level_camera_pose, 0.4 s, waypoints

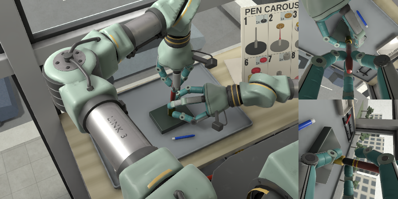R 56 758 590, -94 34 6, -26 -82 52, 30, tips 0 -22 146, 20 12 146, -21 13 147. L 52 673 601, 0 100 0, 2 0 -100, 9, tips 0 14 146, 10 -5 146, -10 -6 146. Base. Camera 832, -2 78 63, 100 2 0
R514690397406534506474418552030t500500500i500500500m500500500 L513668400500600500502500400009t500500500i500500500m500500500 B500500500

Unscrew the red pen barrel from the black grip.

R514690397406534506474418552022t500507500i494496500m498500500 L513668400500600500502500400000t500489495i484508490m516509490
